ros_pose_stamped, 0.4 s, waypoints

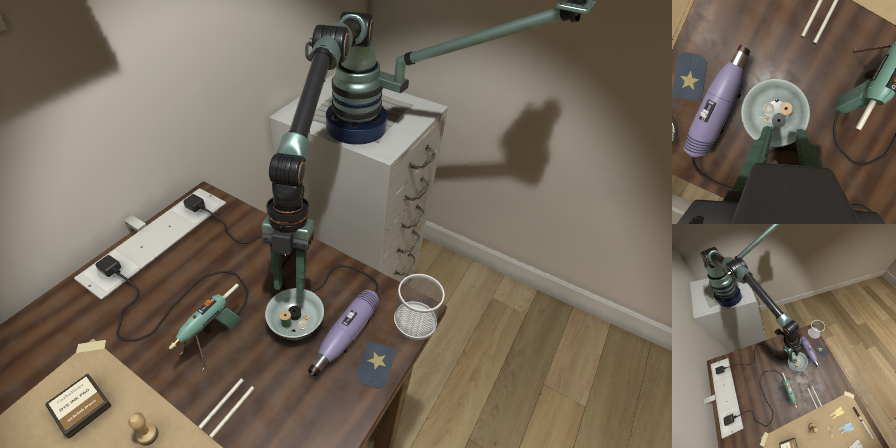R 588 232 839, 20 8 -98, 37 -93 0, 31. Camera 952 594 1498, -58 -41 -71, -57 82 0
pose: {position: {x: 0.5876, y: 0.2321, z: 0.8389}, orientation: {x: -0.976, y: -0.188, z: -0.104, w: 0.020}}
gripper: {position: 0.0314}

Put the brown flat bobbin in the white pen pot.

pose: {position: {x: 0.5939, y: 0.2440, z: 0.7786}, orientation: {x: -0.974, y: -0.192, z: -0.116, w: 0.024}}
